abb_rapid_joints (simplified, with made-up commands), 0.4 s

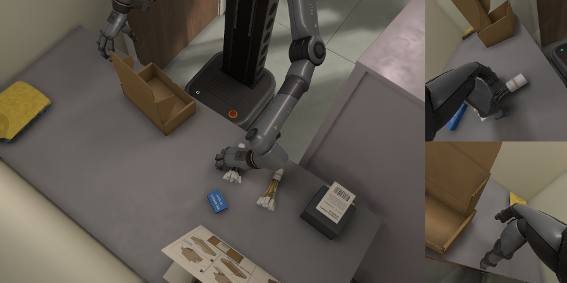R joints 8 34 -28 129 9 -88 54, 504 -169 142, 1 9 -100, 99 -16 0, 96, tips 17 -13 122, 29 103 125, 6 107 125, -18 107 121. L joints 31 44 -13 59 84 -83 -77, 578 389 17, -6 -3 -100, -32 95 -1, 68, tips 17 -4 124, 27 -89 125, 6 -89 124, -16 -89 121. Torso joints 651. Base. Camera 1022 601 1146, -37 -26 -89, -59 81 1
T_ROB_R: MoveAbsJ [7.7,33.6,-28.4,129.3,8.9,-88.4,53.6], v10, fine, tool0;
T_ROB_R: g_MoveTo 96.0;
T_ROB_R: Set_thumb [16.7,-13.0,121.6];
T_ROB_R: Set_index [28.7,102.6,124.6];
T_ROB_R: Set_middle [5.6,106.9,124.6];
T_ROB_R: Set_ring [-18.0,107.0,121.2];
T_ROB_L: MoveAbsJ [30.5,44.1,-12.7,59.3,83.7,-83.1,-76.6], v10, fine, tool0;
T_ROB_L: g_MoveTo 68.0;
T_ROB_L: Set_thumb [16.9,-4.2,123.6];
T_ROB_L: Set_index [27.4,-88.8,124.6];
T_ROB_L: Set_middle [5.6,-88.6,124.3];
T_ROB_L: Set_ring [-16.4,-89.0,121.4];
Set_torso [650.6];
Set_base [0.0,0.0,0.0];

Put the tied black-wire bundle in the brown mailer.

T_ROB_R: MoveAbsJ [7.7,33.6,-28.3,129.4,8.9,-88.4,53.6], v10, fine, tool0;
T_ROB_R: Set_thumb [16.8,-12.3,121.5];
T_ROB_R: Set_index [28.6,106.6,122.9];
T_ROB_R: Set_middle [5.6,107.1,124.6];
T_ROB_R: Set_ring [-18.1,107.1,120.5];
T_ROB_L: MoveAbsJ [30.6,44.3,-12.8,59.7,83.6,-83.5,-76.1], v10, fine, tool0;
T_ROB_L: g_MoveTo 54.5;
T_ROB_L: Set_thumb [16.9,-11.4,123.6];
T_ROB_L: Set_index [27.0,-80.1,124.6];
T_ROB_L: Set_middle [5.6,-80.5,124.4];
T_ROB_L: Set_ring [-16.1,-81.2,121.4];
